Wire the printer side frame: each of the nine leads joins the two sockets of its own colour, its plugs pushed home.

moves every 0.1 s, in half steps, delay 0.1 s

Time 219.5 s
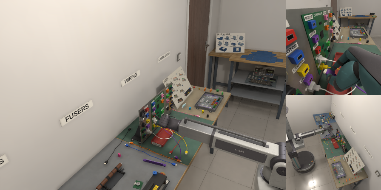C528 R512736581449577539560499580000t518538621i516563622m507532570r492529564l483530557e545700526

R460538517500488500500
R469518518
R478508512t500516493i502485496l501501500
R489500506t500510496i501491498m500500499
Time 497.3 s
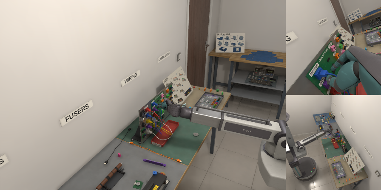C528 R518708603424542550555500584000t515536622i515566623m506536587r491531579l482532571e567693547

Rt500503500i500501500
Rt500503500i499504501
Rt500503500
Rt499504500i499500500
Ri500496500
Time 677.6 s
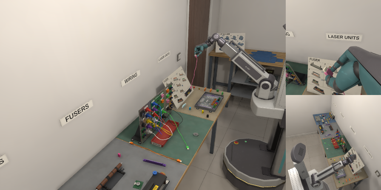C528 R613661737462577448420500560000t518534621i516561622m507532571r492529565l483531557e673640738

R499500504500502500500
hold
hold
hold
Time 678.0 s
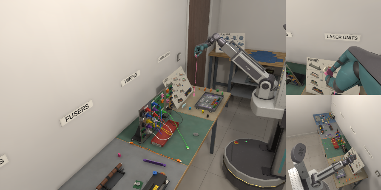C528 R614661737461577449420500560000t518534621i516561622m507532572r492529565l482531558e674640738

hold
R498502500
hold
R496502501
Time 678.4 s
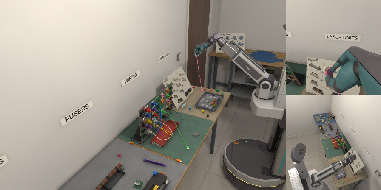C528 R613661737461577449420500560000t518534621i516561622m507532572r492529565l482531558e674640737

hold
R498500502
hold
hold
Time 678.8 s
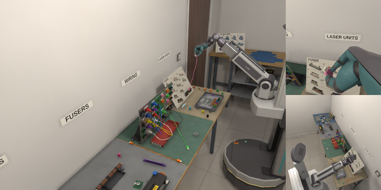C528 R613661737461577449420500560000t518534621i516561622m507532572r492529565l482531558e673640737

hold
hold
hold
hold
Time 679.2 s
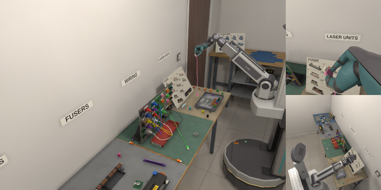C528 R613661737461577449420500560000t518534621i516561622m507532572r492529565l482531558e673640737

hold
hold
hold
hold
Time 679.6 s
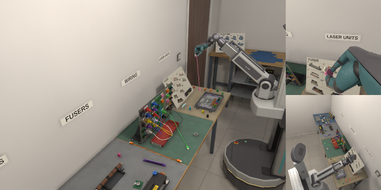C528 R613661737461577449420500560000t518534621i516561622m507532572r492529565l482531558e673640737

hold
hold
hold
hold
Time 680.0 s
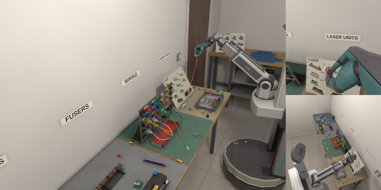C528 R613661737461577449420500560000t518534621i516561622m507532572r492529565l482531558e673640737

hold
hold
hold
hold
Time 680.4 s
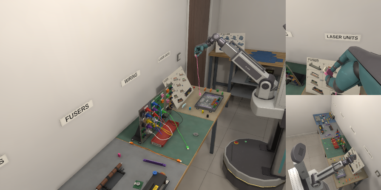C528 R613661737461577449420500560000t518534621i516561622m507532572r492529565l482531558e673640737

R504496509498510502500
R507494519497522505500
R511492525497528505500
R513490526497532505500
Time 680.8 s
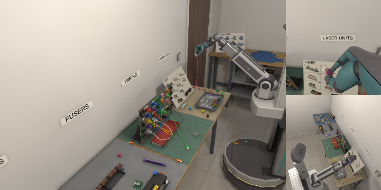C528 R614660740454575452427499568000t518534621i516561622m507532572r492529565l482531558e675640736

R513488526497534505500
R513490526497536507500t500507498i501492498
R511490526497536507500t500506499i501493499r500500499
R511490526497534505500t500508498i501491498m500500499
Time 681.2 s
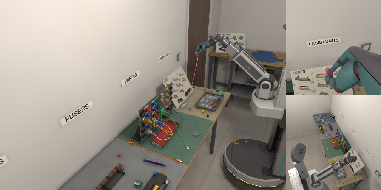C528 R617657746439571466450499587000t518534622i516560622m507532572r492529565l482531558e681640731

R511490526497534505500t500510497i501490497r500500498l501500500
R513492526497534507500t500507498i501493498
R513494526497536507500i501493498r500500499l501500501
R513494526499536506500t500509497i501491498r500500499l501500501
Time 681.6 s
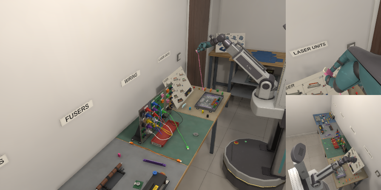C528 R620655752428567481474499597000t518533622i516560622m507532571r492529564l483531557e682640726

R512496524501534504500t501511496i502489497m500500499l501500500
R514500522501534504500t501513496i502487497r500500498
R514502522501536504500t501514495i502486496
R514502522501536504500t501516494i502484495m500500499
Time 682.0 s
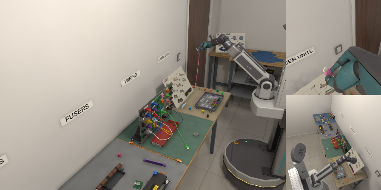C528 R623654757424565498497499600000t518534622i516560622m507532571r492529564l483531557e681641722

R514502522501536506500
R512502520501534506500
R512502522501534504500
R512502522501536504500t501514495i502488496
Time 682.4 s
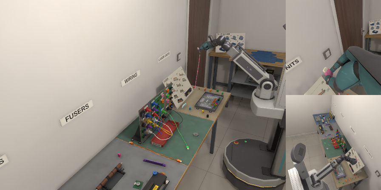C528 R626654762424562519523499597000t518534622i516559622m507532570r492529564l483531557e679643718

R514500522503536506500t501512496i502489497
R512500520503534506500t501513495i502487496
R512502520501534504500t501512496i502489497
R512502522501534504500t500510497i501490498
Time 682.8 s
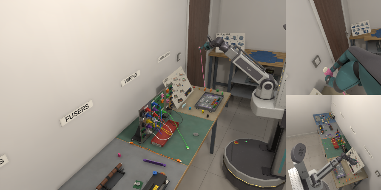C528 R630654768430558541550499586000t518534622i516560622m507532570r492529564l483531557e672644715

R510502521501530504500t500508497i501492498
R507502517500524502500t501509497i502490498
R504502511500518502500t501507498i501494499
R501500508500510502500m500500501r499500500l501500502
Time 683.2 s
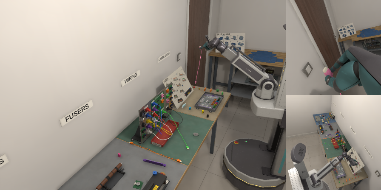C528 R632654771437556554565500576000t518533622i517560622m507532570r492529564l483531557e666644715

R501500506500504500500m500500502
hold
hold
hold
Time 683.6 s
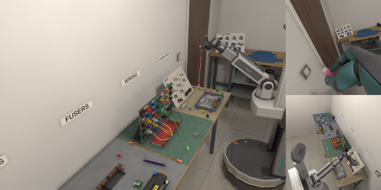C528 R633654772438556555567500574000t519533622i516560622m507532572r492529565l483531558e666644715

hold
hold
hold
B500503500
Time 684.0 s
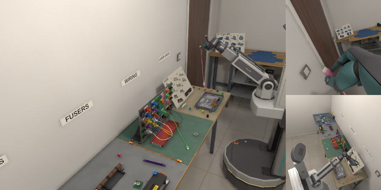C528 R633654772438556555567500574000t519533622i516560622m507532572r492529565l483531558e666644715

B500508500
B499514500
B499520500
B499525500
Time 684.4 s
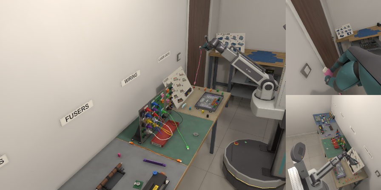C528 R631654767438556555567500575000t519533622i516560622m507532572r492529565l483531558e664644710

B499529500
B498534500
B498538500
B498543500
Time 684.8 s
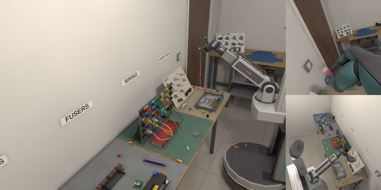C528 R627654753438556555567500575000t519533622i516560622m507532572r492529565l483531558e659644696

B498547500
B497551500
B497554500
B497557500
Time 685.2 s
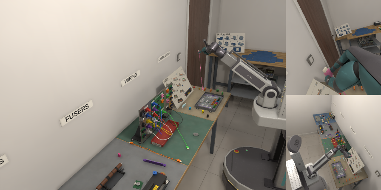C528 R620654735438556555567500575000t519533622i516560622m507532572r492529565l483531558e654644681

B497560500
B497562500
B497564500
B497565500
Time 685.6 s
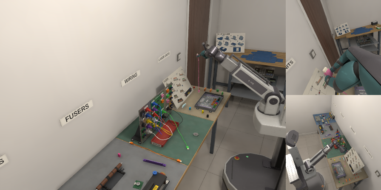C528 R612654710438556555567500575000t519533622i516560622m507532572r492529565l483531558e646644657

B497567500
B497568500
B497568500
B497567500
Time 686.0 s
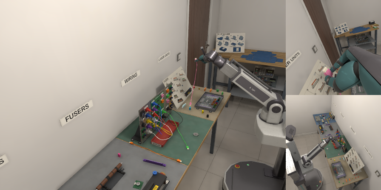C528 R601654679438556555567500575000t519533622i516560622m507532572r492529565l483531558e634644622

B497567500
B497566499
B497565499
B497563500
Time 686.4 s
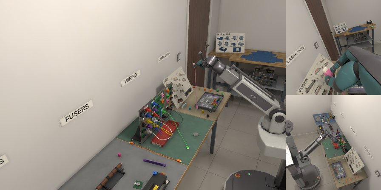C528 R593654655438556556567500574000t519533622i516560622m507532572r492529565l483531558e627644602

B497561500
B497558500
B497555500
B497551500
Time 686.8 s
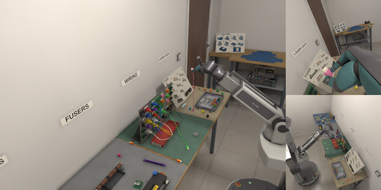C528 R584654627438556556567500574000t519533622i516560622m507532572r492529565l483531558e617644571

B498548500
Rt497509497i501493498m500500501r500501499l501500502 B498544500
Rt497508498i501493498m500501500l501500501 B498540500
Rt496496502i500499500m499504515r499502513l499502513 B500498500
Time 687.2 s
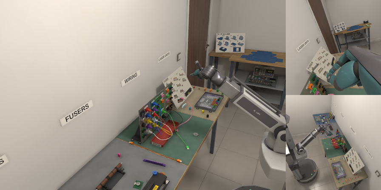C528 R578654610438556556567500574000t518541620i517553620m507532572r492529565l483531558e612644556

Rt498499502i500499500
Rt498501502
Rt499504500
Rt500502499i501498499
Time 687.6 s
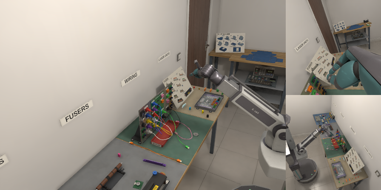C528 R580655616438556555567500574000t515540623i517553620m506536586r491531578l481532570e613644558

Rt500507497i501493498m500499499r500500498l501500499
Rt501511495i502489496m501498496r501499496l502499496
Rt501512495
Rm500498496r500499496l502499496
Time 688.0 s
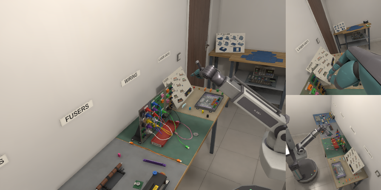C528 R580654613438556556567500574000t516540622i518550620m506536584r492531576l482532568e613644557

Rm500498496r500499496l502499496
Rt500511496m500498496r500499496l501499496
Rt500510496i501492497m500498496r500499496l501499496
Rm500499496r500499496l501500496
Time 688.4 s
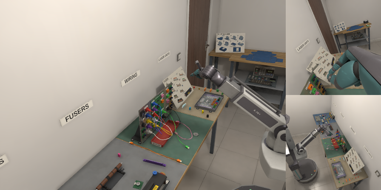C528 R579654613438556555567500574000t515540622i518550619m506535581r492529571l484530561e612644557

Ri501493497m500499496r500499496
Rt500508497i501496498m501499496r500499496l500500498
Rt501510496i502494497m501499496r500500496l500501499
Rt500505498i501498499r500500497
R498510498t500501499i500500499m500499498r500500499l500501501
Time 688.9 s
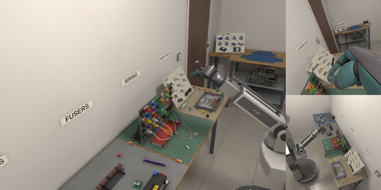C528 R579654613438556555567500574000t515541622i519551619m507534577r492528567l484531558e612644557

R497524494498502498500t499493500i498508502m500500504r500500503l500500502
R494544489497502496500t499485500i497517503m500501506r499502509l500500508
R491562483495502497500t500485500i497517503m500501504l499500507
R490576477495504495500m499502507
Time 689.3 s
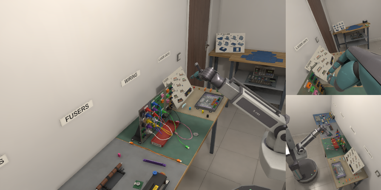C528 R579660612440557556568500574000t515535621i518559621m507534580r492529571l483531561e612648556

R491588475495506493500t500496500r500501503l499500503
R491594473493506493500i499501500m500501503r500501502l500501506
R489594474491504496500m500501501r500501502
R489594474493504495500t500501500l500501502
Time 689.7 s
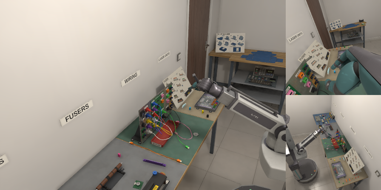C528 R577681605444562555571500571013t515525622i516570623m506536586r491531577l482531569e608666550

R489594472493506493500l500501501
R489594474493506493500l500501501
R489594474493504493500
R491594473491504494500
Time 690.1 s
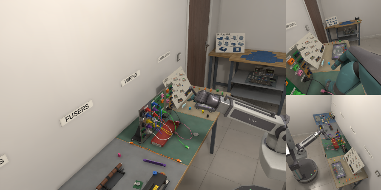C528 R575702599449566555573500568012t515526621i515570623m506536587r491532579l482532570e604681545

R491594471491504494500
R489594474493504493500
R489594474493506493500
R489594474491506494500
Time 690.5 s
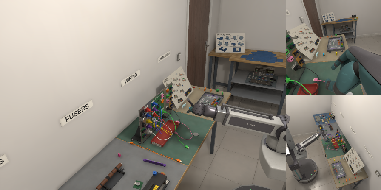C528 R573722592454571553576500565012t515526621i515570623m506536587r491532579l482532570e600696541

R491590473491504494500
R492578477493504495500
R493564481495504497500
R496548489495502497500
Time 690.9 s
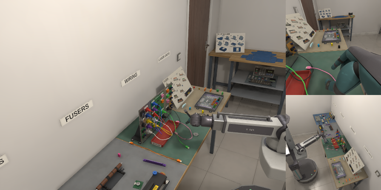C528 R571741587459575552578500562012t515526621i515570623m506536587r491532579l482532570e597708538

R497534492t500501500
R497518496498500498500
hold
hold
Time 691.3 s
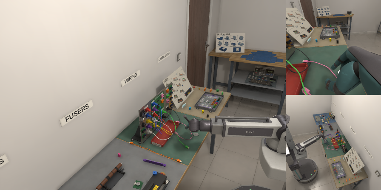C528 R571747585460576551579500562012t515526621i515570623m506536587r491532579l482532570e596712537

hold
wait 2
R503500504
hold
hold
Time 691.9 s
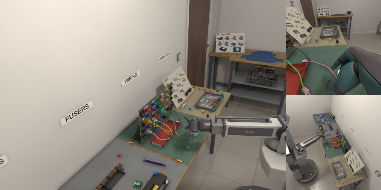C528 R571747585460576551579500562011t515527621i515570623m506536587r491532579l482532570e596711537

hold
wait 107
R499504516495500497500i500503500
R500506533493502495500t500503500i500499500
R502510555491502494500i499500500
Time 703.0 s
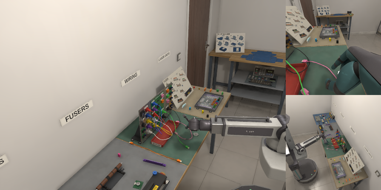C528 R571748588462578549579500561011t515527621i515571623m506536587r491532579l482532570e595711541

R503512571488500490500t500503501i500496500
R501516583486502488500t500502500i500499500
R500518589483502487500t500502500i500499500
R499522587486502488500i500499500
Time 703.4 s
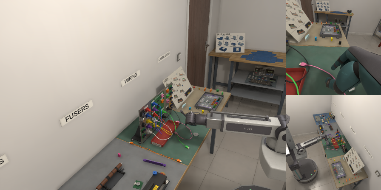C528 R572751605469586541580500560007t515530622i515569623m506536587r491532579l482532570e591711558

R500526579488502492500
R497532563493500493500
R493534550i500499500
R494528534i500499500
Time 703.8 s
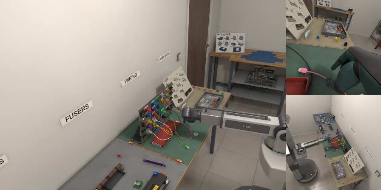C528 R572758619474590535580500560006t515531622i515568623m506536587r491532579l482532570e588714572

R495518519500500500500i500498500
R497510509i500498500
Rt500504499i500497500r500500499
Rt500500501i500499500
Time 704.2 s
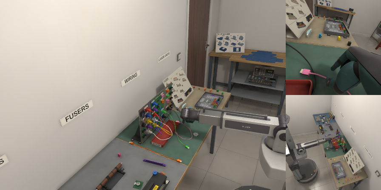C528 R571761621474590535580500560005t515531622i515566623m506536587r491532579l482532570e587717575

Rt500501500i500498500
Rt500498501i500499500
R495508505500502500500t500499500
R489518508
R488526510500502500500
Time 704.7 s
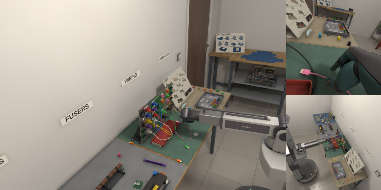C528 R571762622474590535580500559003t515531622i515564622m506536587r491532578l482532570e586718575

R490530510
R493530507
R496526503
R498520502
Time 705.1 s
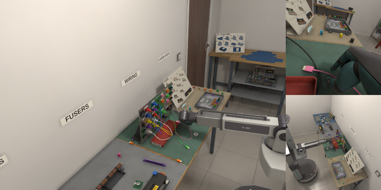C528 R569768623474590536581500559004t515531622i515564622m506536587r491532578l482532570e584723577

R500516500
R500510500
hold
Rt498501500i500498500
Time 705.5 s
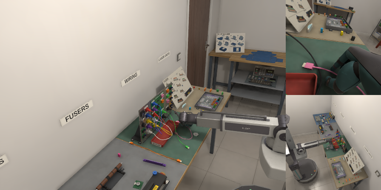C528 R569770623474590536581500559003t517532622i515564622m506536587r491532578l482532570e584725576

Rt498504500i501495499
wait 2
Rt498505500i499503501
Ri499504501
Rt498505500
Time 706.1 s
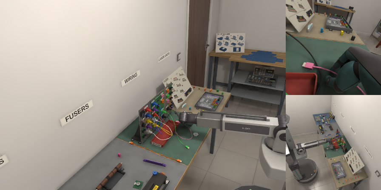C528 R569770623474590536581500559001t517533623i516562622m506536587r491532578l482532570e584724576

R501506506500502498500t498506500i500498500
Rt498507499i501496499
Rt498508499i501495499
Rt498509498
